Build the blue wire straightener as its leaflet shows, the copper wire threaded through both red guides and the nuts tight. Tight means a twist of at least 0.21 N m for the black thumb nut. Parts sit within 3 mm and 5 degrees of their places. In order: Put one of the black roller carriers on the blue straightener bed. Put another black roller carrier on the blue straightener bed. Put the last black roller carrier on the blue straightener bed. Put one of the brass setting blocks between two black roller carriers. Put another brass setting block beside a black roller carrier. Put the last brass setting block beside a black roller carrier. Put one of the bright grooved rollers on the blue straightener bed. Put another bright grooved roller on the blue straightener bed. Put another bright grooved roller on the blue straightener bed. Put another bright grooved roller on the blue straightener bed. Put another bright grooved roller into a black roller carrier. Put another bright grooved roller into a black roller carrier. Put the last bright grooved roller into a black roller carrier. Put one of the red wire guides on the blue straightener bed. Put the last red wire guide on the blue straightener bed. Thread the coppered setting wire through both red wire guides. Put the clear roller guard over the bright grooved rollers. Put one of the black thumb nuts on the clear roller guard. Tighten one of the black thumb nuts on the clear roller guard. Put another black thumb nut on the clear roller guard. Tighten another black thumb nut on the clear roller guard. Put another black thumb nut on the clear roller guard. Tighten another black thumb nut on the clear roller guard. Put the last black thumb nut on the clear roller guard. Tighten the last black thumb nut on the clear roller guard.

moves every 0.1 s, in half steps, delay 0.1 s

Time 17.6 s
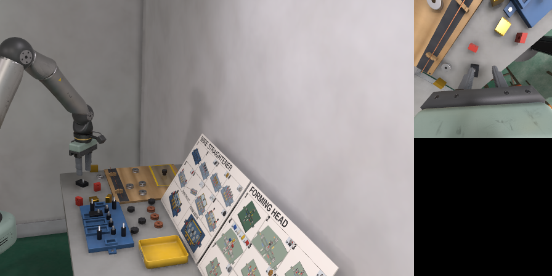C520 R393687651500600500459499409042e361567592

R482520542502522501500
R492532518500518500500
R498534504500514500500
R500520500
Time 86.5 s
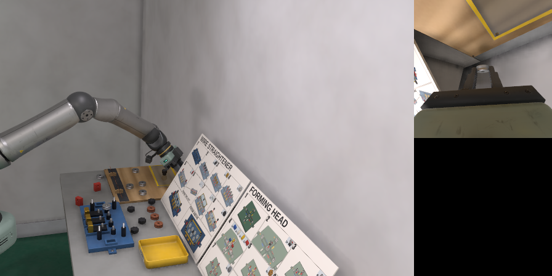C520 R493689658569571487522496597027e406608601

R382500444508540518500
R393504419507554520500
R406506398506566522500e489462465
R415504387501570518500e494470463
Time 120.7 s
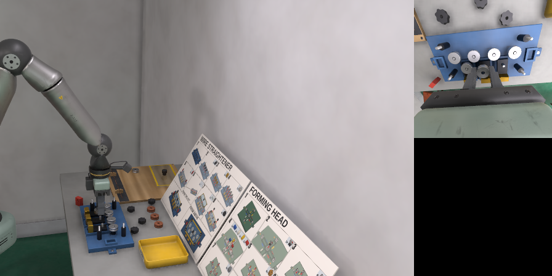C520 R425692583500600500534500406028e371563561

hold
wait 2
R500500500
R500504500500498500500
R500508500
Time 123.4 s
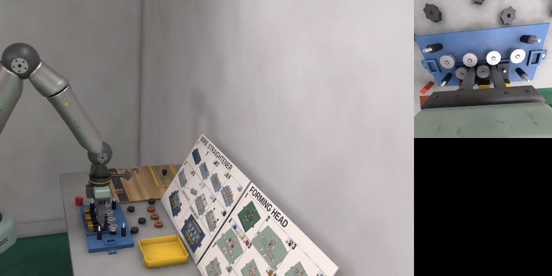C520 R425697582500600500534500406037e376565562

R503454514500486500500
R506458533500476500500
R507476561500470500500
R510492591500466500500
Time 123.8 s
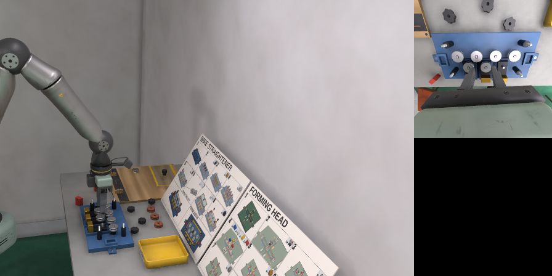C520 R426688586500600500544500410037e370562561

R511500609500462500500
R512500618502458501503
R513500618502458501500
R513500618500458500500e546532541
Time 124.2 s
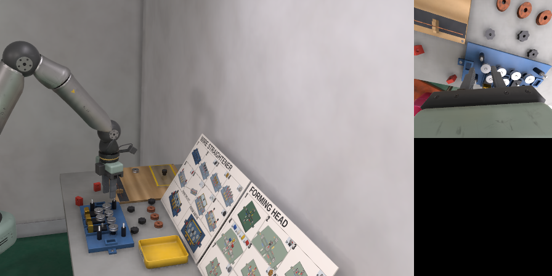C520 R428687608500600500568500427037e376566569

R513500620500456500500
R513500620500458500500
R513500620501458498500
R513500618503458499500
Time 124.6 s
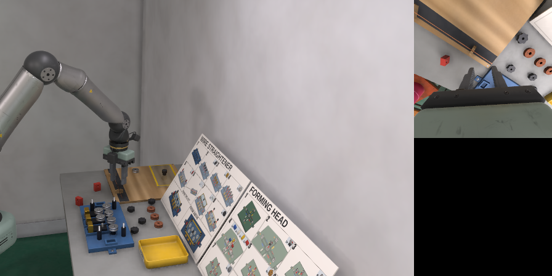C520 R431687635499600499588500453040e386574579

R513500618502458501500
R515502621500458500500
R513502620501458498500
R512500618503458499503
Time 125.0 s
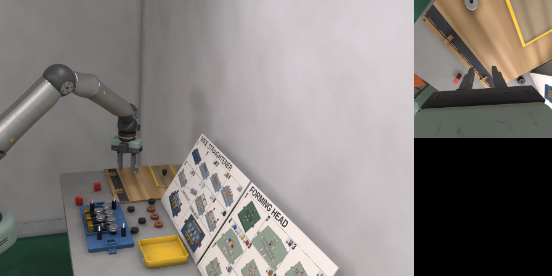C520 R434687662499600499599501484040e393586594

R513500614503458499500
R512510600500462500500
R509526577500466500500
R506536548501470498500
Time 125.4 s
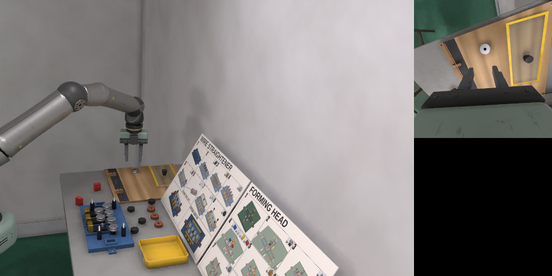C520 R437687687499600499599501516043e397604610

R505540524503476499500
R501534509503486499500e512524503
R502518501501494498500e508510497
hold
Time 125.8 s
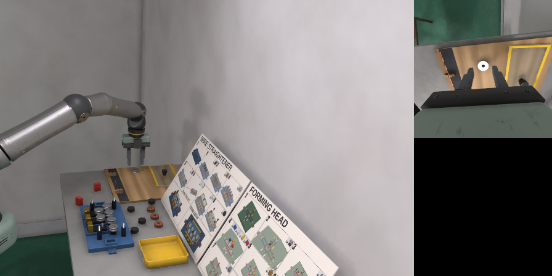C520 R438696694500600500594501533043e398614616

hold
hold
R502510501
R502520501
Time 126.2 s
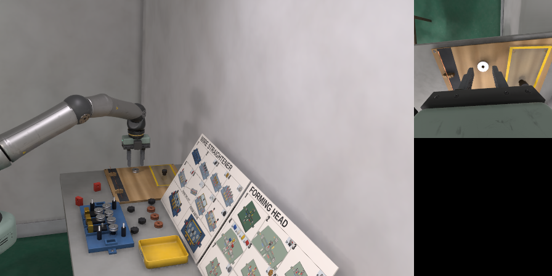C520 R438696694500600500594500534043e398614616

R500526500
R500526500
R499522502
R499516502
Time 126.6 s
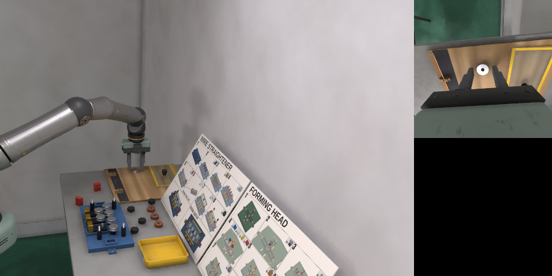C520 R438701694500600500594500534043e399617617

hold
hold
R500500500500500500472
hold
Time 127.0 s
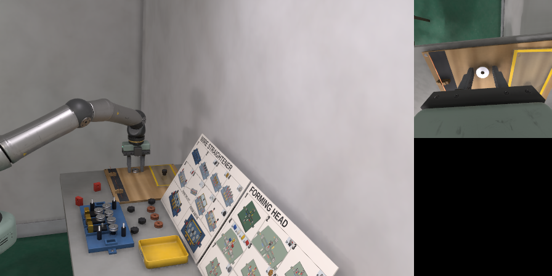C520 R438703694500600500594500534043e399618617

hold
hold
hold
hold
R501478498500504500500
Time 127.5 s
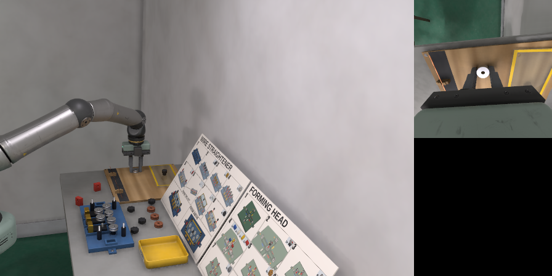C520 R438703694500600500594500534028e399618617

R500456496500510500500
R498440480500520500500
R497438460500532500500
R496450431500538500500
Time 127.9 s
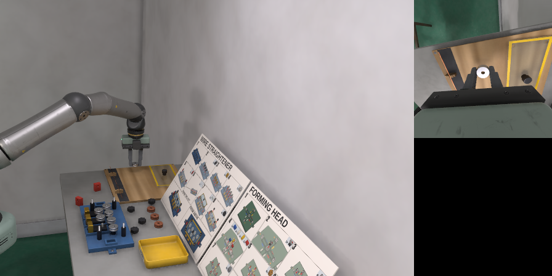C520 R438693691500600500597500523028e398612615

R494472404499538502500
R493488387499538502500
R493496378500540500500e486424418
R491500375500540500500e483432421
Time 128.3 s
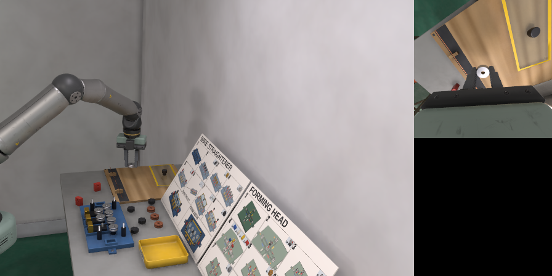C520 R436688669500600500600500493028e396593600

R491500375499540502500
R491498377499540502500
R491498377499538502500
R491500375499538502500
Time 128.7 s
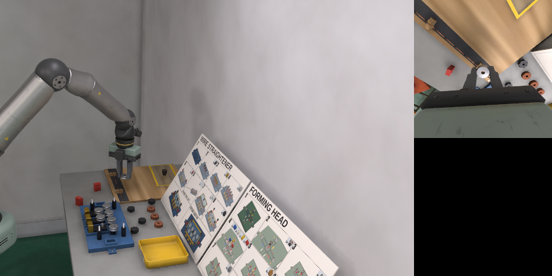C520 R434688641500600501593500462028e390579583

R493500378497538501500
R493498376498540499500
R491500377500540500500
R491500377499538502500
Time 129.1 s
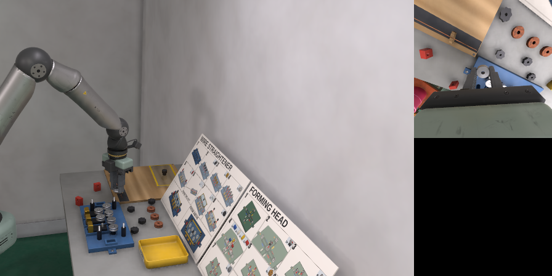C520 R432688613500600500577500436028e382570571

R493500378499538502500e470478453
R493500378500540500500e472482454
R492500380498538499500
R492504399497534501500
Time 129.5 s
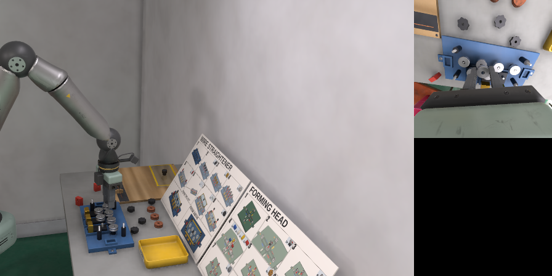C520 R431688586500600501554501416028e374564561

R496510422499528502500
R498520452500522500500
R498526478500516500500
R499518493
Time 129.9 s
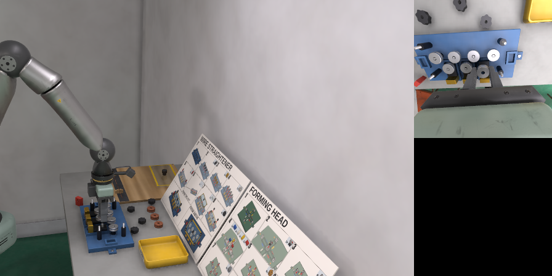C520 R429691571500600501536501407028e372563556

R500506500
hold
hold
hold
R500504500
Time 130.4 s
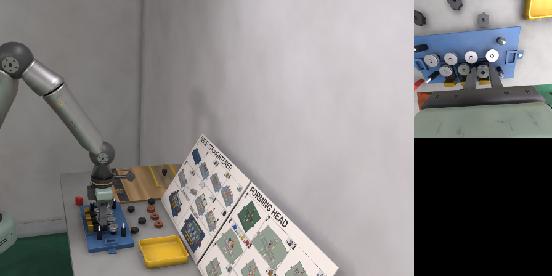C520 R430693571499600500534500406028e374564556

R502508501498502499500
R502508501
R500508500500500500500
R501510498
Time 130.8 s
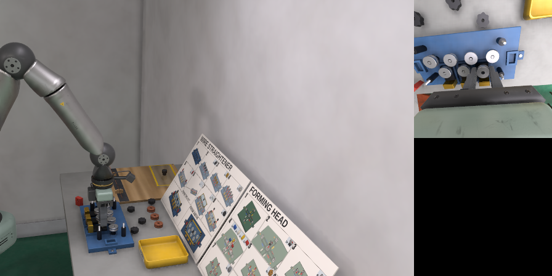C520 R430694571500600500534500406028e375565557

R500510500
R502508501
R502508501
R502508501
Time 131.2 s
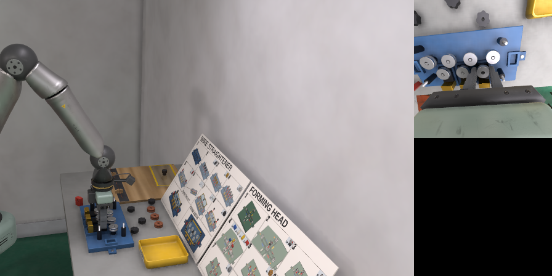C520 R430696571499600500534500406028e377565557

R500508500
R500506500
hold
hold
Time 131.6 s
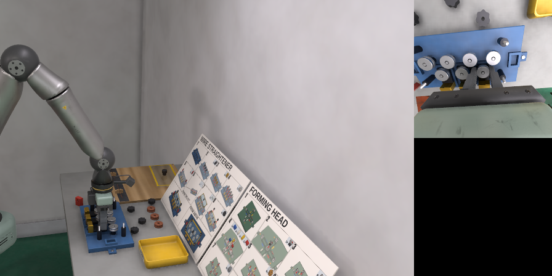C520 R430697571500600500534500406028e378566557

R500500500
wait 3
R500500500500500500514
R500500500500500500509
hold
hold
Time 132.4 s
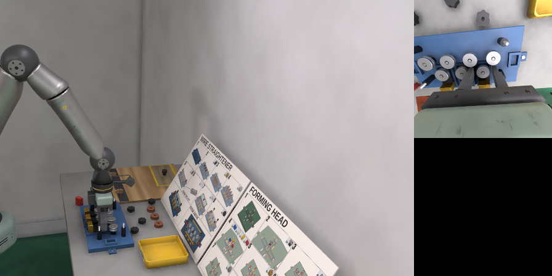C520 R430697571500600500534500406037e378566557

R500494500
R500480500
R498466504500504500500
R494460510500514500500
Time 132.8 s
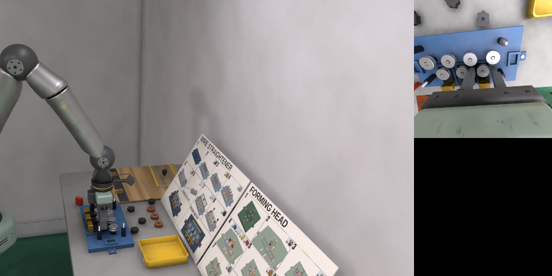C520 R430695571500600500534500406037e376565557

R483464525500524500497
R467480549500530500500
R454494570500534500500
R445498585500538500500
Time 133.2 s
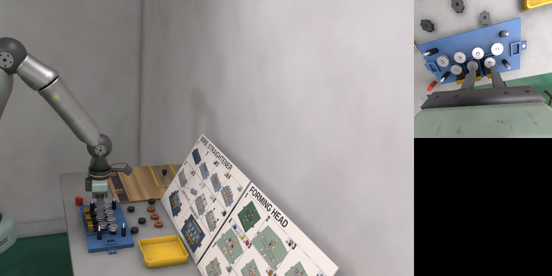C520 R425688577500600500518500402034e368562560

R440500592500542500497
R437500595500544500500
R437500593500544500500
R438500591500544500500
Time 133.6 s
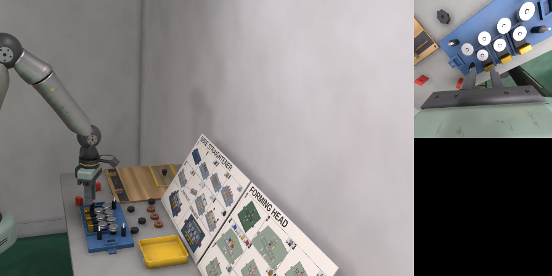C520 R412688597500600499486499401031e362560567

R443504585502540501500
R455508566502534501500
R471514544502528501497
R486524524500520500500
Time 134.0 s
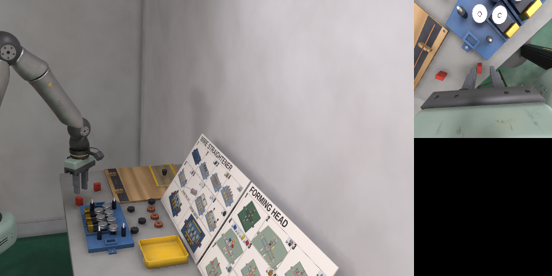C520 R400689615500600500457500410031e359560575

R496524509500514500500
R499514502
hold
hold
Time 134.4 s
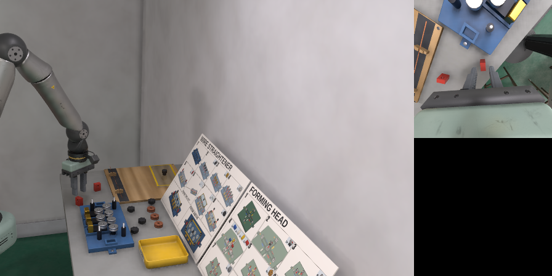C520 R398693618500600499447500415028e361562579

hold
hold
R500512500
R500526500500498500500
R500534500e528512512
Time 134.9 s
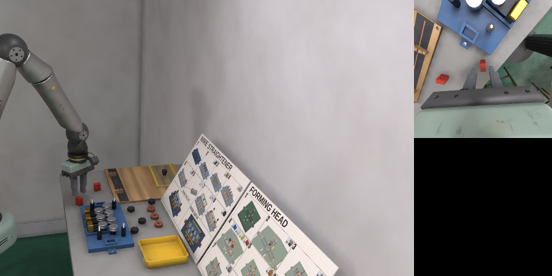C520 R398695618500600500448500415028e362562579

R500534500
R501526498
R500516500
R500508500
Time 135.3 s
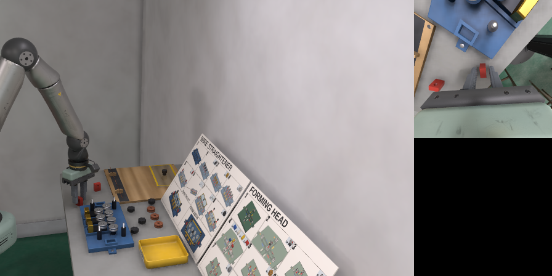C520 R398702618500600500448500414028e367565582

hold
hold
R500500500500500500472
hold
hold
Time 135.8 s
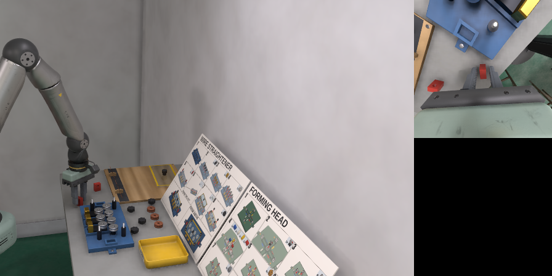C520 R398702618500600500448500414019e368566583

hold
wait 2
R500484500500490500500
R503468499500478500500
R515460495502462501500
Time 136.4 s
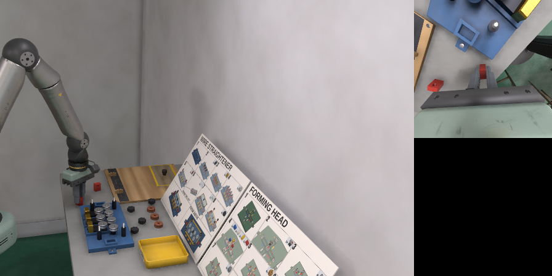C520 R398701618500600500451500413013e367565582

R532462492500446500500
R552472485500436500500
R566486482500432500500
R569496481500438500500
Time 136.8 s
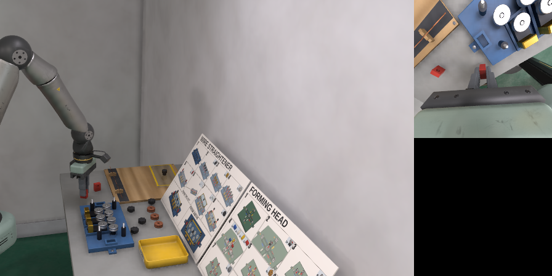C520 R405693616500600500488500401013e367563575

R561502484500448500500
R539508490500460500500
R519514495500472500500
R507510499501486498500
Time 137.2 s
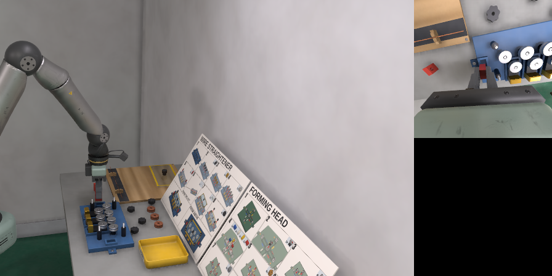C520 R418693613499600500528500404013e375566572

hold
hold
R498500499
R498504499
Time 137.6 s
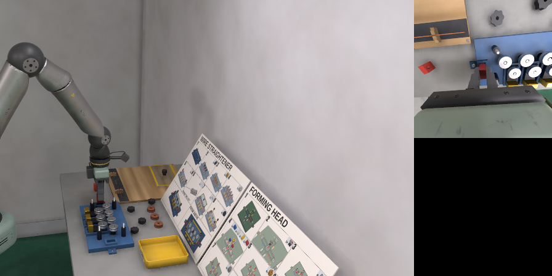C520 R419695612500600501534500406013e376567572

R498508499
R500508500
R500508500
R500508500
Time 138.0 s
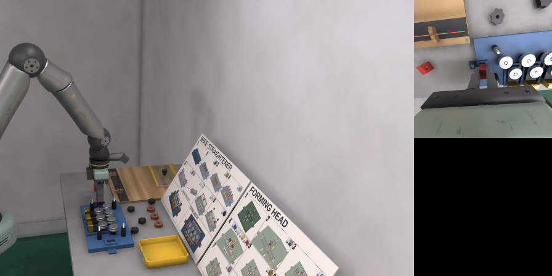C520 R418696612500600500534500406013e377567573

R500508500
R500508500
R500510500498500499500
hold
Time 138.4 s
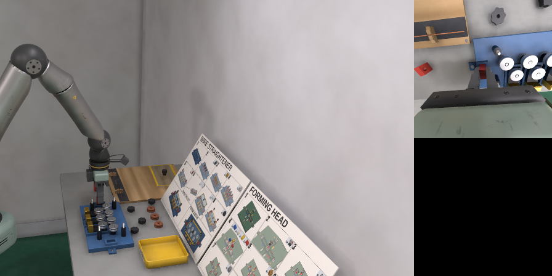C520 R418698612500600501534501406013e378568573

hold
R500502500500500500514
R500502500500500500509
hold
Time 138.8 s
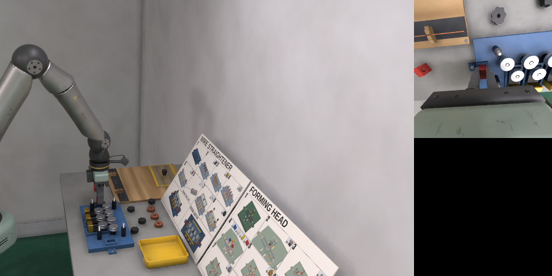C520 R418698612501600500534500406013e378568574

hold
R500496500
R500482500
R500468500
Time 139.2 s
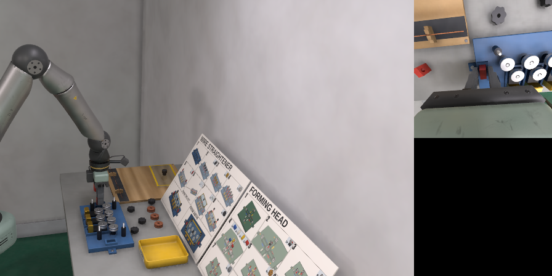C520 R418698612501600500534500406022e378568574

R498464504500496500500
R496468514500494500500e486490488
R490480535500492500500
R482492558500488500503
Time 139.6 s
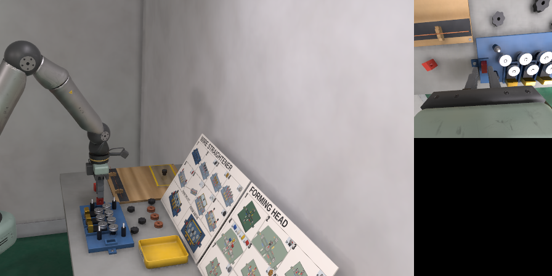C520 R418691614501600500536500407022e374565571

R475500585499482502500
R470502598499480502503
R470502602500480500500
R471500596500480500500
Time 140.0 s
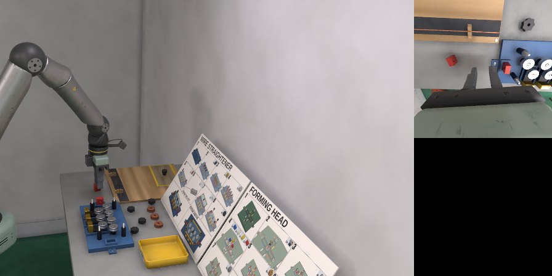C520 R413690631500600499547499412027e375568579

R477500577502484501500
R484504554502488501500
R491512527500492500500
R496518509500494500500
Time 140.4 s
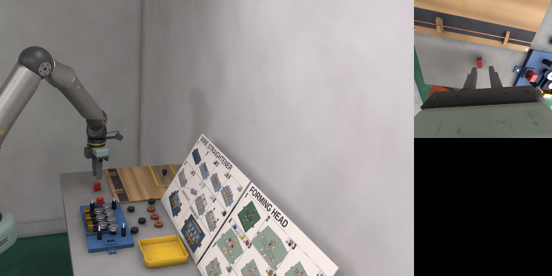C520 R408691648500600500558500418027e377572588

R499512502
hold
hold
R500514500500502500500
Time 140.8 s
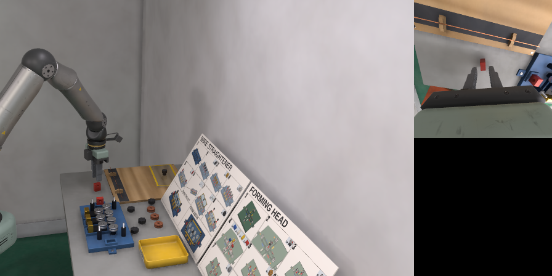C520 R407693649500600499560500420027e379573589

R500526500501504498500
R500534500
R501534498
R500528500
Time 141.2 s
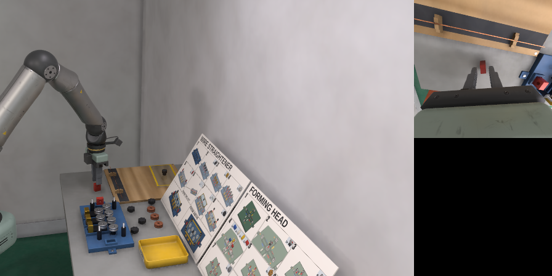C520 R407698649501600500559500419027e380575592

R498518499
hold
hold
R502500501500500500473
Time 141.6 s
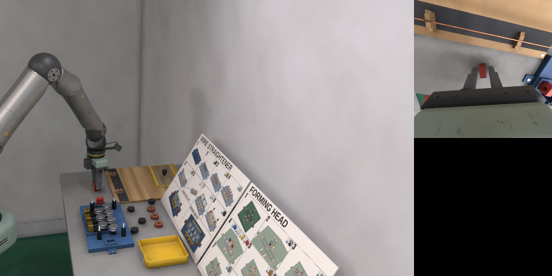C520 R407702649501600500559500419027e381577593

hold
hold
hold
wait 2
R500478500500502500500e498492484
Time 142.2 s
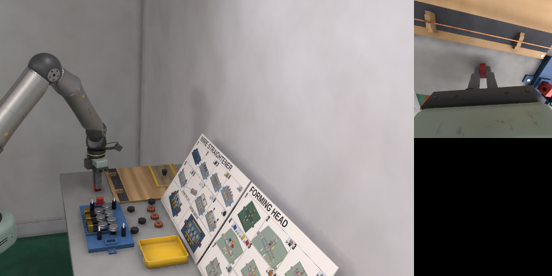C520 R407702649501600500559500419013e382577593

R502454494e490480472
R507440477502504501500
R513440458499508502500
R525458426499508502500
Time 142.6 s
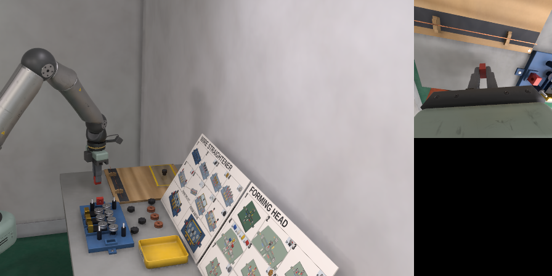C520 R408692646500600500556500417013e379573588

R533480399500508500500
R540494384500508500500
R541498381500508500500
R542500379500510500500
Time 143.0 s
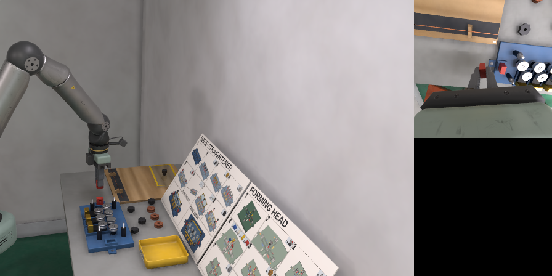C520 R415688626500600500552500414013e374566575

R540500378498510499500
R542500379498508499500
R543500377500508500500
R541500376500508500500e504500450
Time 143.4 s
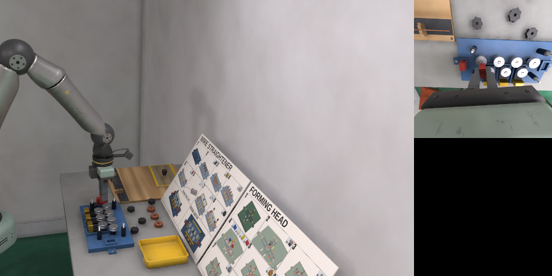C520 R425688596500600500545500411013e372563564

R542500379498508499500
R542500379498510499500
R540502384500510500500
R533510401500508500500
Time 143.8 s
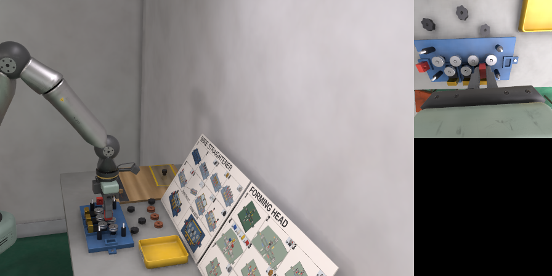C520 R435688568501600501539500408013e373564554

R526518426498506499500
R514528456498504499500
R506534481500504500500
R502524494
